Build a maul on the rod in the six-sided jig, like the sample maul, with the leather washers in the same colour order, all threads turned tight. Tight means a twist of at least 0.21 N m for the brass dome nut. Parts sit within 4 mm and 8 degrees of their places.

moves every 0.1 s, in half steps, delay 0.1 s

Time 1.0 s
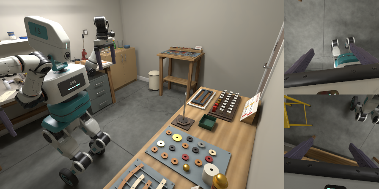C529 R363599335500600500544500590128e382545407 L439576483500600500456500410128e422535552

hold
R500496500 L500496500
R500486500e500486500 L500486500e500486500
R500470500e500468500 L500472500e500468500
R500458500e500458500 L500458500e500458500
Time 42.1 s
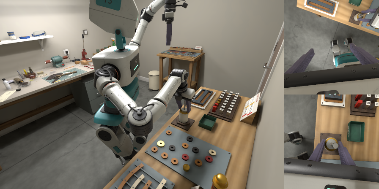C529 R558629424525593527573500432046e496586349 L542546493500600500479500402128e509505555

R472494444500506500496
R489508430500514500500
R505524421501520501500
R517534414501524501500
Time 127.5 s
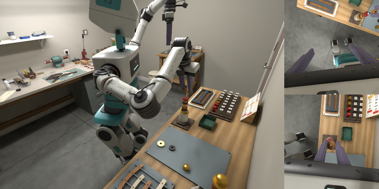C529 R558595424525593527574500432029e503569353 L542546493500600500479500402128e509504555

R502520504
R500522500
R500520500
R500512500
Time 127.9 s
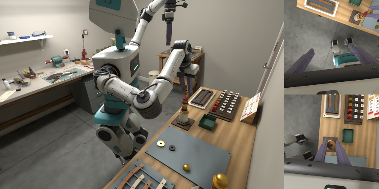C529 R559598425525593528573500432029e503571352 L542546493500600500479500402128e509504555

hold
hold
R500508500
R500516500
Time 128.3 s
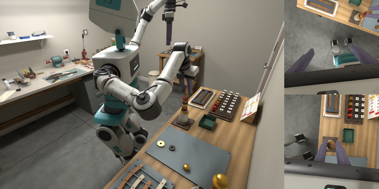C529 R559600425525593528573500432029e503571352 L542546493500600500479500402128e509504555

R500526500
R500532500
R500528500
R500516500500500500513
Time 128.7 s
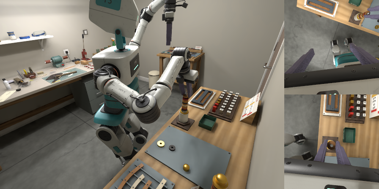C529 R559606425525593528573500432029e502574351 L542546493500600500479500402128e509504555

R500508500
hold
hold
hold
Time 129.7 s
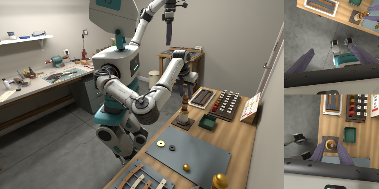C529 R558607424525593527573500432042e500575350 L542546493500600500479500402128e509504555

R457506444500504500500
R459526432500508500500
R463548425500512500500
R467558423500514500500
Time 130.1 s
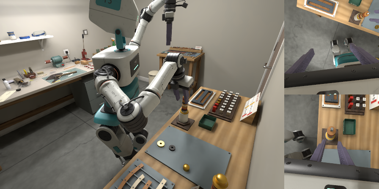C529 R550609413527593527571500430042e488577342 L542546493500600500479500402128e509504555

R467560423499514501500
R469560425500514503500
R469560425501514501500
R467560423500516500500
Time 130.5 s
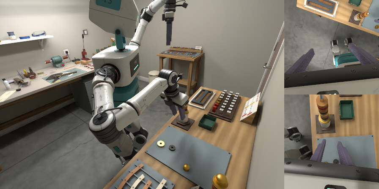C529 R543623396529593524563500422042e466579334 L542546493500600500479500402128e509504555

R466560425499514499500
R470560432500512500500
R475556442499510501500
R483546460499506501500
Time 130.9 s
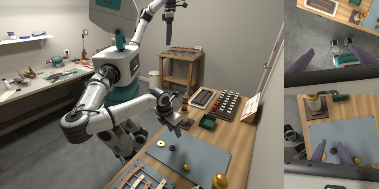C529 R536636380532592521554500416042e447574333 L542546493500600500479500402128e509504555

R491532478
R497516492
hold
hold
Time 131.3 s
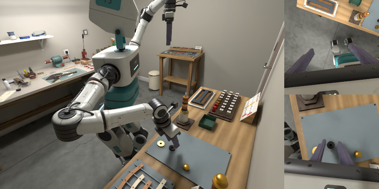C529 R533643374532593520552500415042e443572333 L542546493500600500479500402128e509504555

R499510501
R499522501
R499530501
R500530500
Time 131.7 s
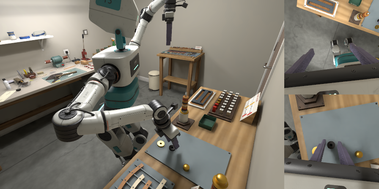C529 R533646374532593520552500415042e443573333 L542546493500600500479500402128e509504555

R501522501
R500514500
hold
hold
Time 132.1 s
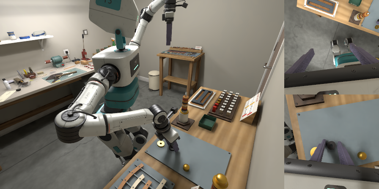C529 R533651374532593520552500415042e444574333 L542546493500600500479500402128e509504555

R500500500500500500460
R500500500500500500460
R500500500500500500460
hold
R500500500500500500471
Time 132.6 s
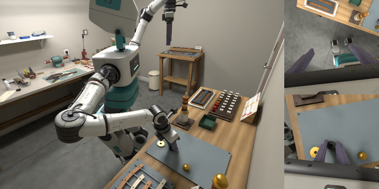C529 R533651374532593520552500415029e443574333 L542546493500600500479500402128e509504555

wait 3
R500486500
R501468501
R505442510500498500500
R512422522500496500500
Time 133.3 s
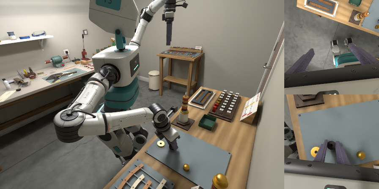C529 R533646374532593520552500415029e443573333 L542546493500600500479500402128e509504555

R520418540500492500500
R528420556500488500500e559514498
R532422565500488500500
R534424567500488500500
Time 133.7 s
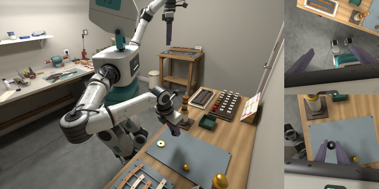C529 R537630382531593521557500418029e451575332 L542546493500600500479500402128e509504555

R532426565500486500500
R534426564500486500500
R534426567500486500500
R534426567500486500500
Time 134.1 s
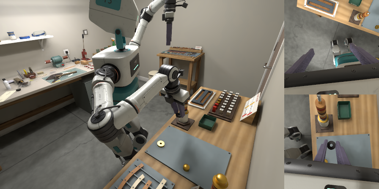C529 R545613397528593524565500424029e471577335 L542546493500600500479500402128e509504555

R534428567501488499500e588470538
R534434569501490499500
R537456575501492499500
R538480576500494500500
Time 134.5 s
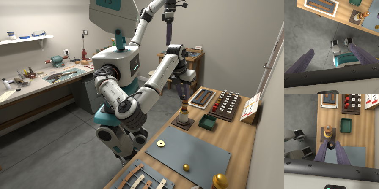C529 R552597412526593527572500430029e492571344 L542546493500600500479500402128e509505555

R531496558
R518504536501500499500
R509512517
R503520503
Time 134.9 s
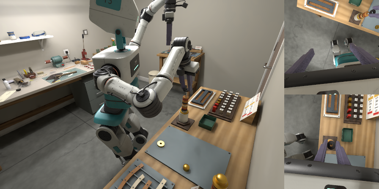C529 R558595425525593527574500432029e503569353 L542546493500600500479500402128e509505555

R500522500
R500520500
R500512500
hold
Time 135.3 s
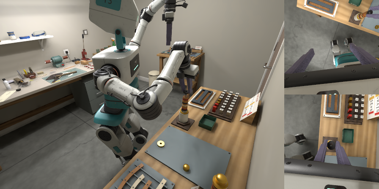C529 R559600425525593527573500432029e503572352 L542546493500600500479500402128e509505555

hold
R500512500
R500524500
R500526500
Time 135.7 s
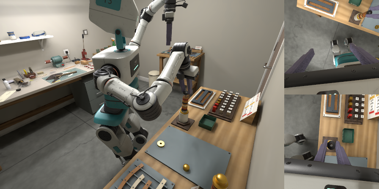C529 R559602425525593527573500432029e502573352 L542546493500600500479500402128e509505555

R500522500500500500513
hold
R500504500
hold
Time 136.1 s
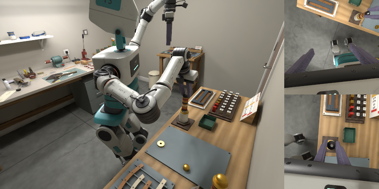C529 R559606425525593527573500432029e502574351 L542546493500600500479500402128e509505555

hold
hold
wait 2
R491498489
R479494475
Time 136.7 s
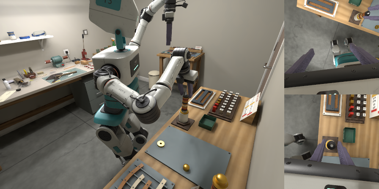C529 R559606425525593527573500432042e502575351 L542546493500600500479500402128e509505555

R462498459500502500500
R450508445500504500506
R444530437500508500500
R445550436500512500500
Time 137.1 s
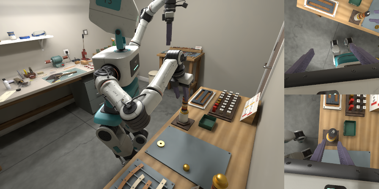C529 R548608413527593527571500430042e487576342 L542546493500600500479500402128e509505555

R445562436501514501500
R445562438501514501500
R445562438499514501500
R445562436499514501500
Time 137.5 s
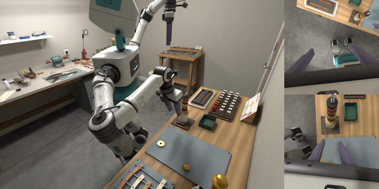C529 R536622399530593524563500422048e463578334 L542546493500600500479500402128e509505555

R445562436499514501500
R445562438500514500500
R450562442500514500500
R456558451500510500500
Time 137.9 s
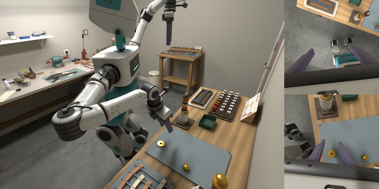C529 R525634387532593521555500417048e443572333 L542546493500600500479500402128e509505555

R469548466499506501500
R485532481
R494516492
R498506496500500500500
